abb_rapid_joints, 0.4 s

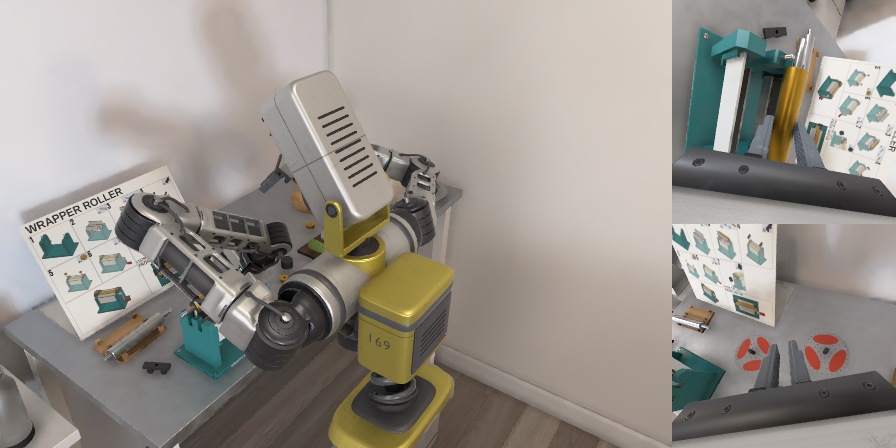R joints 71 67 -53 104 -93 66 0, 536 -277 1085, 59 39 -71, 55 -83 0, 14. L joints 118 8 -111 127 -106 92 -147, 378 52 1006, 63 26 -74, 76 0 65, 29. Torso joints 410. Base. Camera -452 732 1794, 51 -69 -51, -81 -59 -1
T_ROB_R: MoveAbsJ [71.2,67.2,-53.1,103.6,-93.0,65.6,0.1], vmax, fine, tool0;
T_ROB_R: g_MoveTo 14.1;
T_ROB_L: MoveAbsJ [117.8,7.8,-111.4,126.7,-106.1,92.3,-147.0], vmax, fine, tool0;
T_ROB_L: g_MoveTo 29.2;
Set_torso [409.9];
Set_base [0.0,0.0,0.0];

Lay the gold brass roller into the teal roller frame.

T_ROB_R: MoveAbsJ [71.2,67.3,-53.1,103.7,-93.0,65.6,0.1], vmax, fine, tool0;
T_ROB_L: MoveAbsJ [116.9,6.7,-112.4,127.0,-107.6,92.4,-145.1], vmax, fine, tool0;
T_ROB_L: g_MoveTo 19.2;
